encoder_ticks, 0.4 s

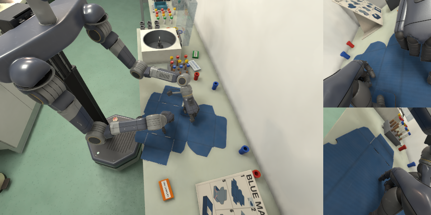R joints 8 28 -24 78 44 -81 -75, 512 -37 15, 22 0 -97, 3 100 1, 63, tips 11 -6 124, 13 99 125, 6 45 63, -10 43 56, -22 42 51. L joints 0 42 -14 53 39 -64 -47, 628 44 13, 5 -7 -100, -61 78 -9, 29, tips 17 -16 107, 16 -76 108, 6 -43 74, -10 -41 66, -22 -39 60. Torso joints 579. Base. Camera 604 -476 838, -15 55 -82, 97 26 0
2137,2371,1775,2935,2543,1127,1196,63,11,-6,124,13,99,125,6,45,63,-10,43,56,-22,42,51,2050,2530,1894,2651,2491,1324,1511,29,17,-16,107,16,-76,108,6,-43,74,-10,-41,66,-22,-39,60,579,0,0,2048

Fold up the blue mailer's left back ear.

2137,2369,1775,2905,2545,1140,1180,48,15,5,126,15,88,127,6,45,64,-10,43,56,-21,41,51,2099,2520,1914,2720,2522,1272,1480,29,15,-16,107,16,-77,108,6,-43,74,-10,-40,65,-21,-39,59,578,0,0,2048
